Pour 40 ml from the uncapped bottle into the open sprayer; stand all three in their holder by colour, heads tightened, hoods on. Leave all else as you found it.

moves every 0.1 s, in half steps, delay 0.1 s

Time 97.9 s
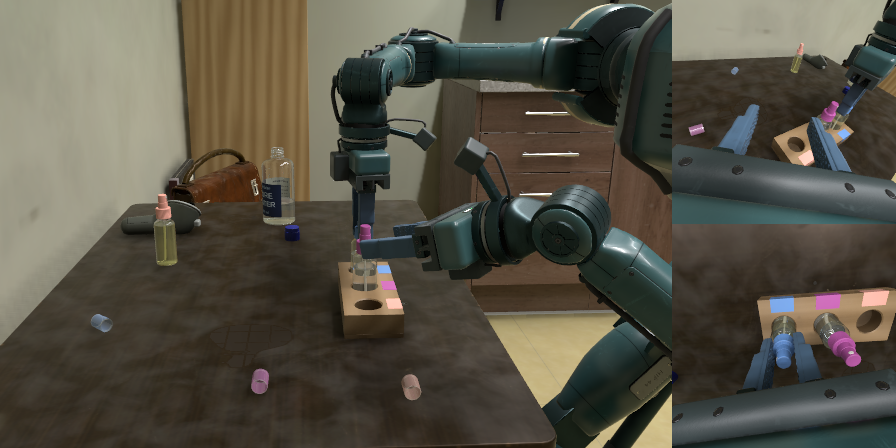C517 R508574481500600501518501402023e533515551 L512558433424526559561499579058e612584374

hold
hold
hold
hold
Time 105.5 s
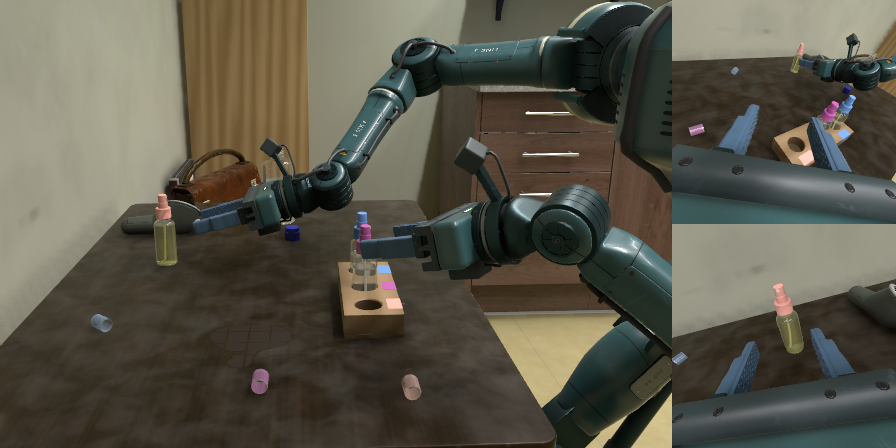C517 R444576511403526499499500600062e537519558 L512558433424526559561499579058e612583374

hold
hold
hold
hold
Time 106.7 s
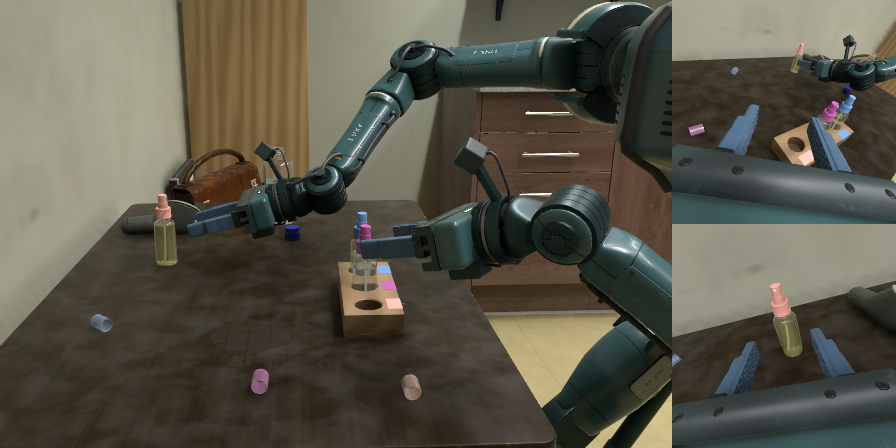C517 R440578512403525499499499600062e536520556 L512558433424526559561499579058e612583374

R446526504
R454522503
R462516501
R474512500
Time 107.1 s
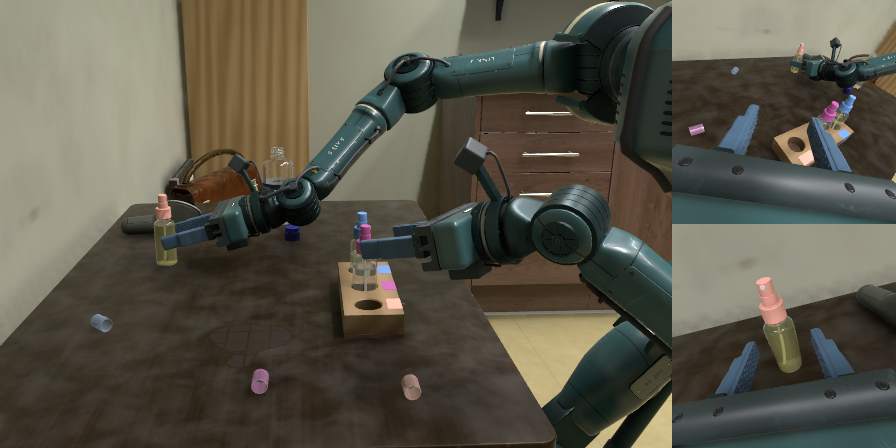C517 R430583513403526500499499600062e533525549 L512558433424526559561499579058e612583374

R484506498
hold
hold
hold
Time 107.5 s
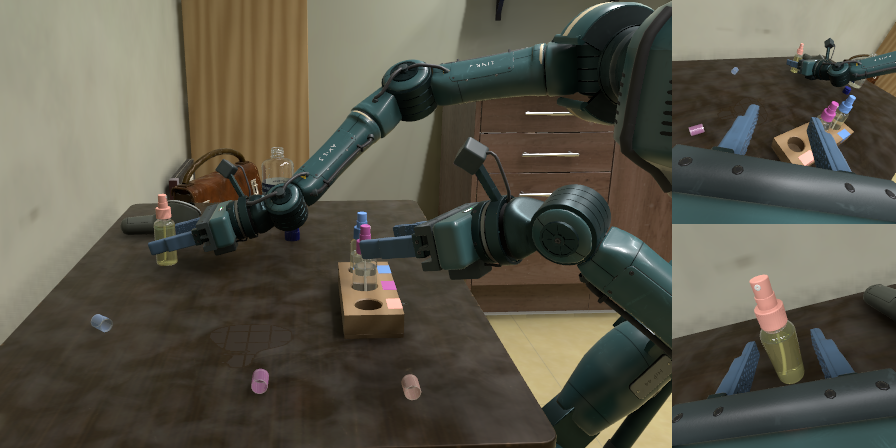C517 R426585513403526500499499600062e532528545 L512558433424526559561499579058e612583374

R500500502500500500461
hold
hold
hold
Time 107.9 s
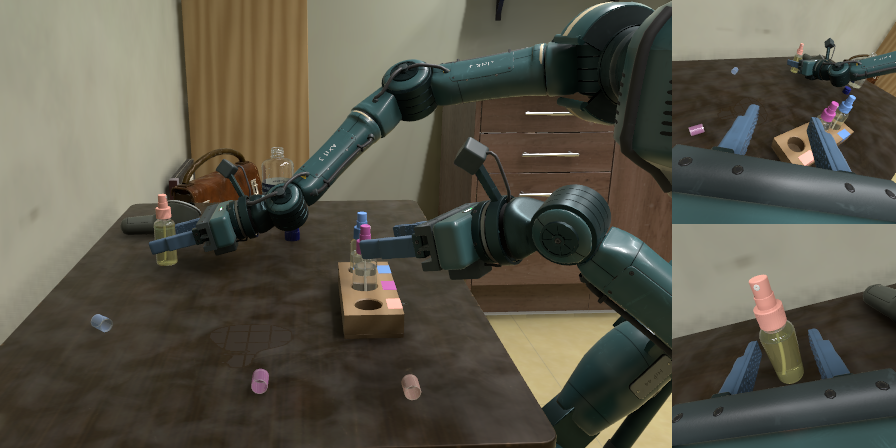C517 R426585513403526500499499600047e532528545 L512558433424526559561499579058e612583374

hold
hold
hold
hold
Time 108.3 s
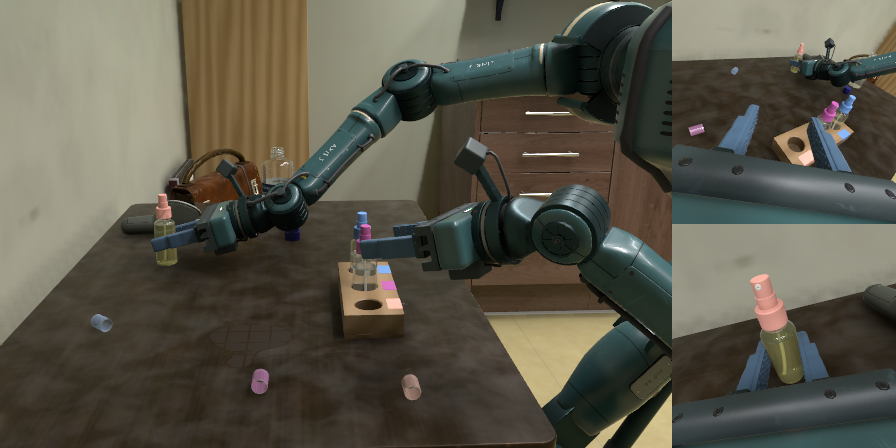C517 R426585513403526500499499600031e532528545 L512558433424526559561499579058e612583374

hold
hold
hold
hold
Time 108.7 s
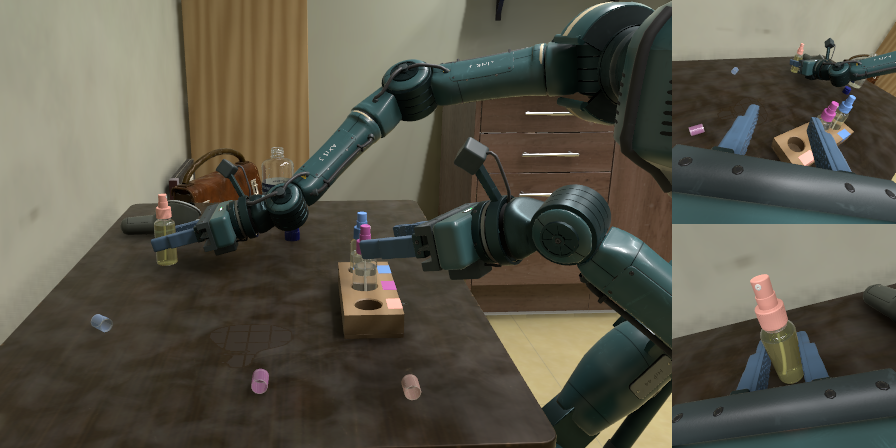C517 R426585513403526500499499600031e532528545 L512558433424526559561499579058e612583374

hold
hold
hold
hold
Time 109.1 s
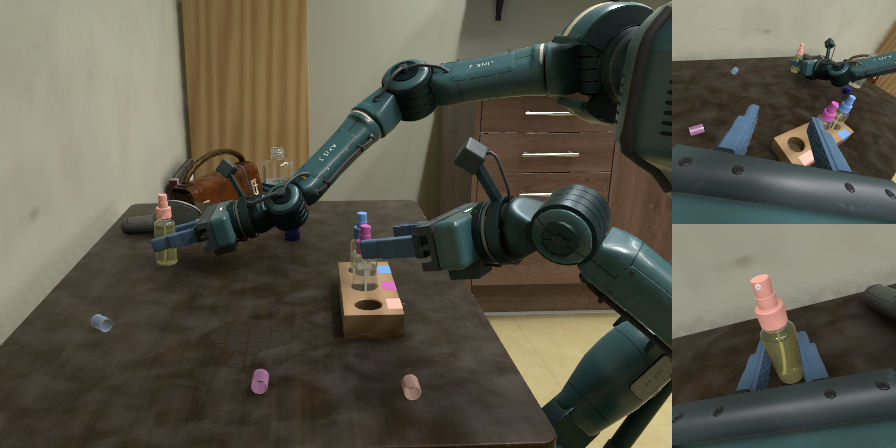C517 R426585513403526500499499600031e532528545 L512558433424526559561499579058e612583374

hold
hold
hold
hold
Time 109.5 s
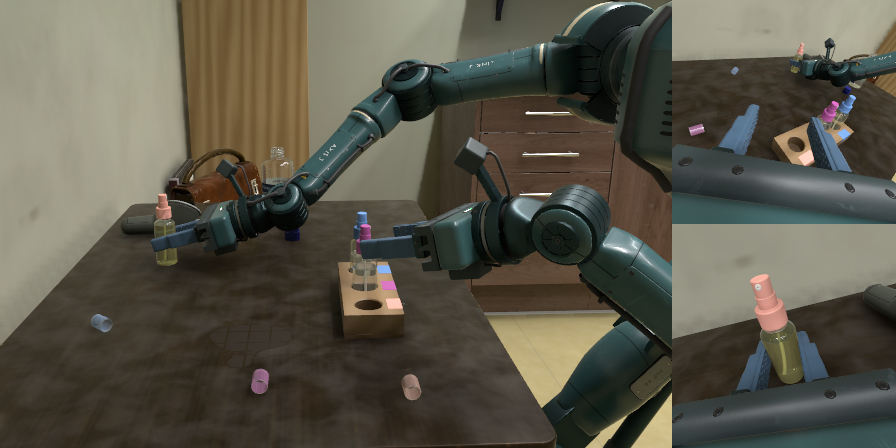C517 R426585513403526500499499600031e532528545 L512558433424526559561499579058e612583374

hold
hold
hold
hold
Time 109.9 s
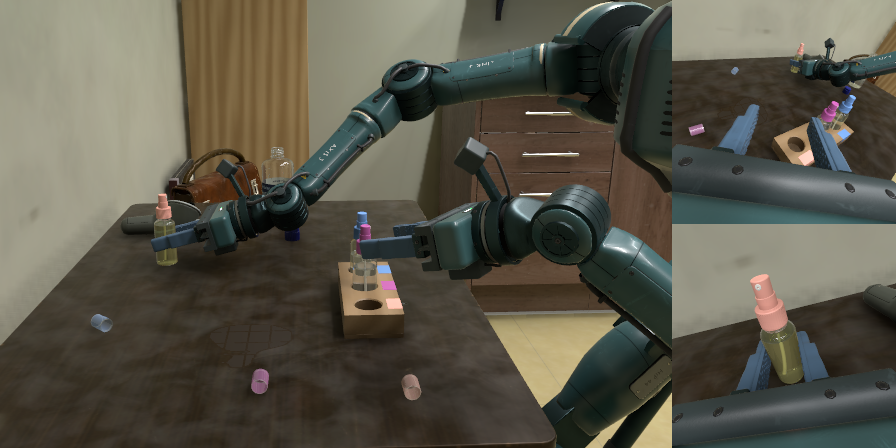C517 R426585513403526500499499600031e532528545 L512558433424526559561499579058e612583374

hold
hold
hold
hold
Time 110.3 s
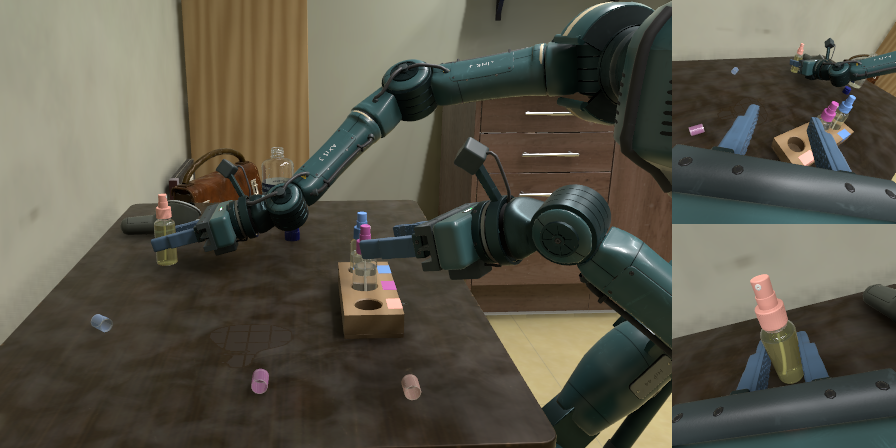C517 R426585513403526500499499600031e532528545 L512558433424526559561499579058e612583374

hold
hold
hold
hold
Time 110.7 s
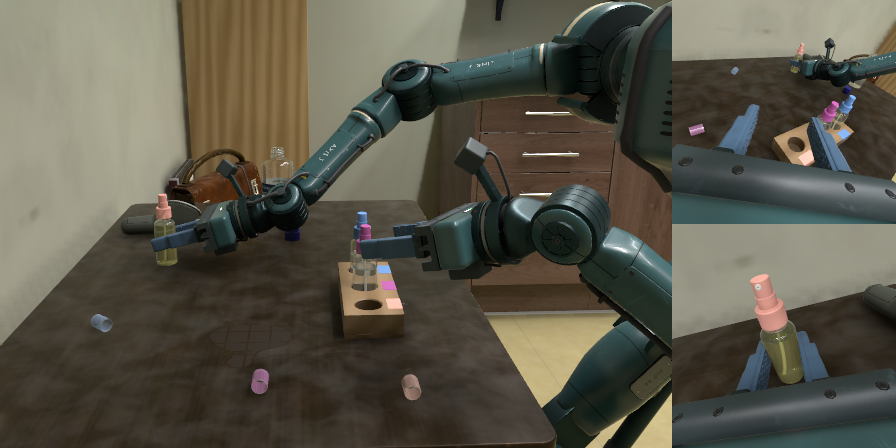C517 R426585513403526500499499600031e532528545 L512558433424526559561499579058e612583374

hold
hold
hold
hold
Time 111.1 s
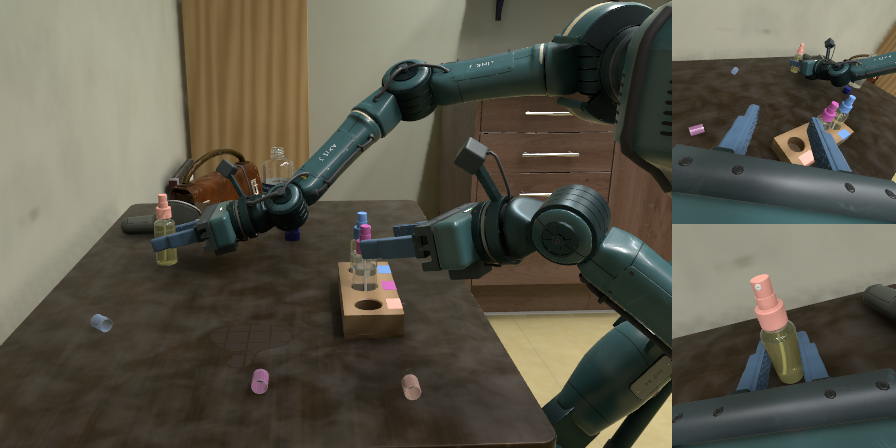C517 R426585513403526500499499600031e532528545 L512558433424526559561499579058e612583374

hold
hold
hold
hold
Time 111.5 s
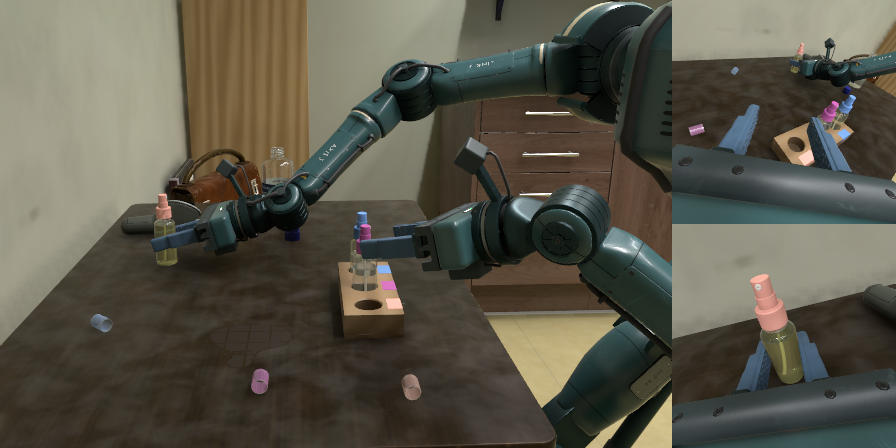C517 R426585513403526500499499600031e532528545 L512558433424526559561499579058e612583374

hold
hold
R500492500
R500480498
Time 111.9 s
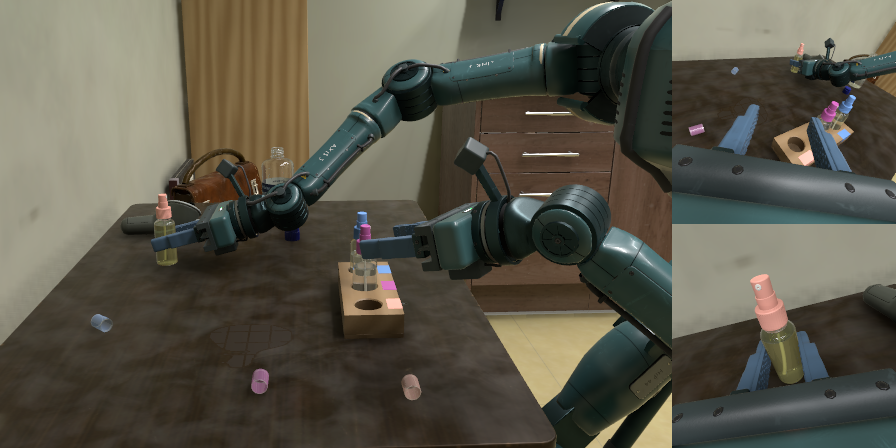C517 R426585513403526500499499600031e532528545 L512558433424526559561499579058e612583374

R503460493500498500500e500468512
R512444484500492500500e503452522
R523430466500482498500e509444533
R535426446499474496500
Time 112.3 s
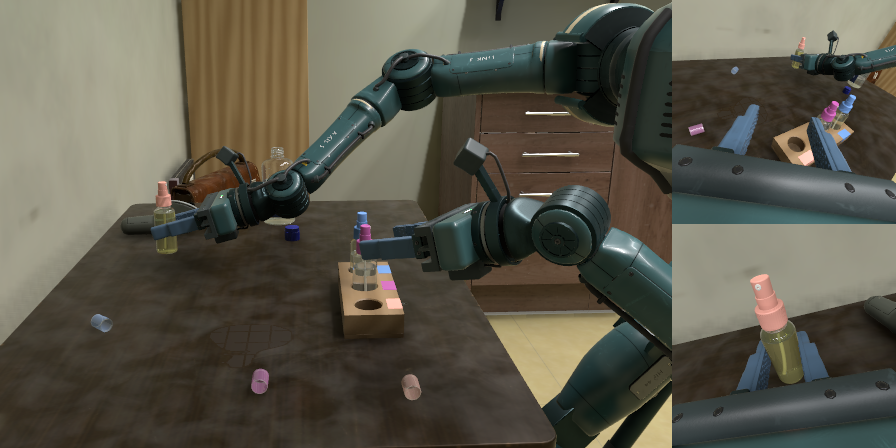C517 R427578511403526497497499600031e532522548 L512558433424526559561499579058e612584374

R550428426499464496500
R562430412497458496500 L500498500
R571436407497456496500 L499488504505502493500
R577442404497454496500 L495476509510502486488
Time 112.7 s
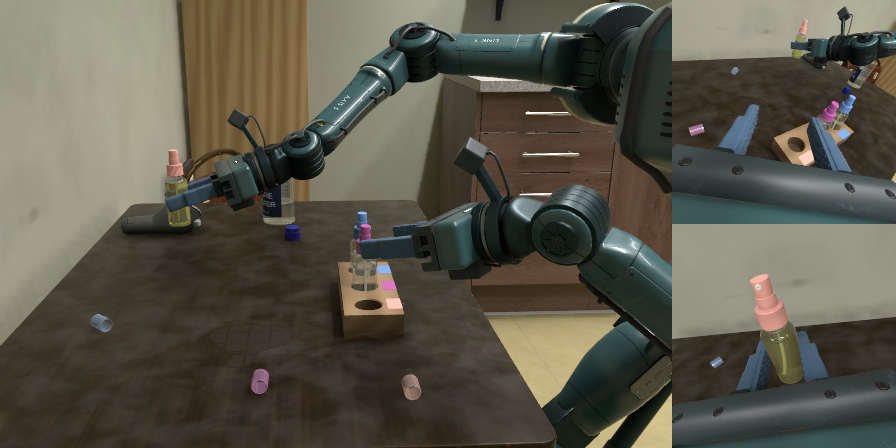C517 R436563497407529475474500597031e535511556 L512558433424526559561499579058e612584374

R584452407498456498500 L493454519520504469500
R590458410498460500500 L492434529529506451500
R599466415498462500500 L493420537536504430500
R603474418500464500500 L498420541536500416500
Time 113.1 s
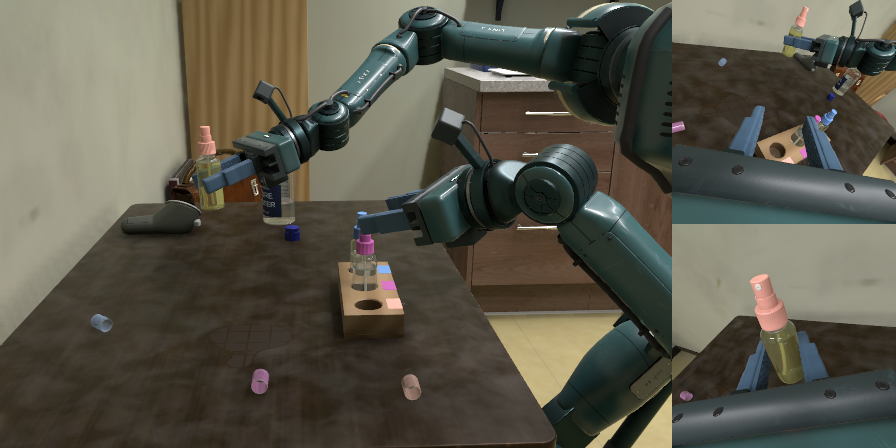C517 R456552475421529446444503583031e539504561 L511547438434535567559469574046e593578378

R606482424500466500500 L505428538527492407500
R609488428498470502500 L513440531518486402500
R612494433498472502500e500498500 L520456523506474402500e406398508
R614500437498474502500e497498494 L523470517494464406500e427380470
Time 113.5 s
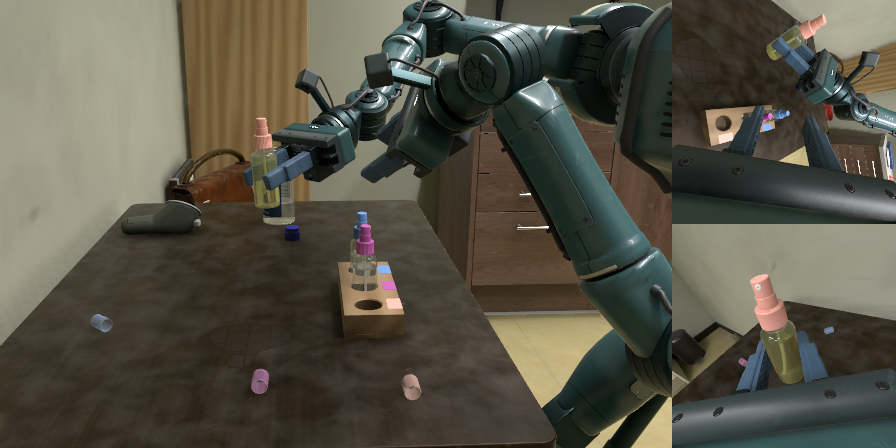C517 R478548460435528429427502568031e540502562 L512533446461558572518429567046e569560384

R614504439498476502500 L523484505483452412500e446368445
R615510441498478502500 L522492497476442419500e460360447
R611516445500480502500 L521498491470432430500e472358460
R606520450500482502500 L520500487465424438500e482358474
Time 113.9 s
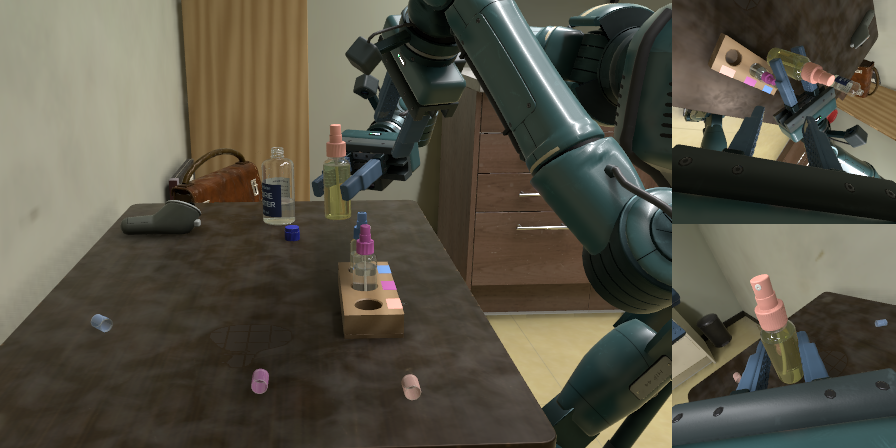C517 R501549447448527419416501555031e538503558 L517530447483584552452447570046e560532374

R587522461498486502500 L520504485462418449500
R564520470498490502500 L518506483460416459500e498358502
R538514482500494502500 L516512486461418469500e507360505
R517504493 L513510480465422479500e514378512
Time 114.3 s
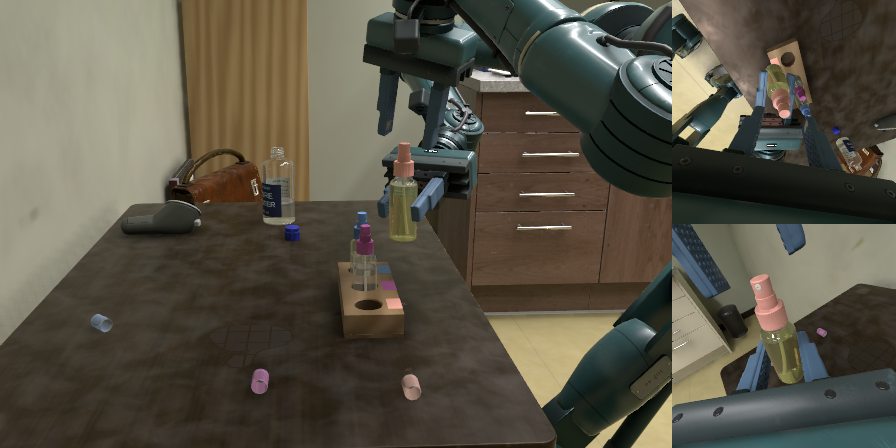C517 R517553440454526415412500548031e535507554 L521532445494597523411484544046e558512374

R506500497500498500500 L512514488474442488500e507424521
R500502500 L507512493483460494500e507448517
L505508495492480497500
hold
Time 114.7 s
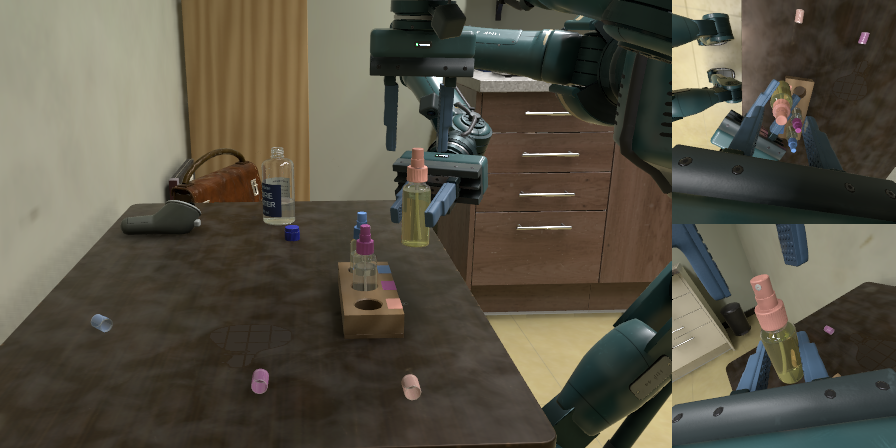C517 R519554438455526414411500546031e534508553 L523534442499600501400499502046e561493377

hold
hold
hold
hold
